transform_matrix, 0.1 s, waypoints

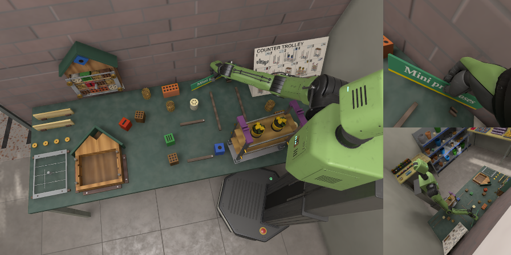R 477 -532 108, 1 -5 -100, 60 -80 5, 0, tips 14 40 124, 23 53 125, 6 54 125, -10 37 60. Base. Camera 375 330 1381, 10 -37 -92, -97 -26 -1
matrix: 0.802 0.597 0.013 0.477 0.597 -0.801 -0.049 -0.532 -0.019 0.047 -0.999 0.108; gripper: 0.000; thumb: 0.014 0.040 0.124; index: 0.023 0.053 0.125; middle: 0.006 0.054 0.125; ring: -0.010 0.037 0.060
base: 0.000 0.000 0.000

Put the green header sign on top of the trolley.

matrix: 0.796 0.605 0.014 0.485 0.605 -0.795 -0.047 -0.519 -0.018 0.046 -0.999 0.118; thumb: 0.021 0.077 0.103; index: 0.019 0.033 0.115; middle: 0.005 0.035 0.114; ring: -0.010 0.036 0.060
base: 0.000 0.000 0.001
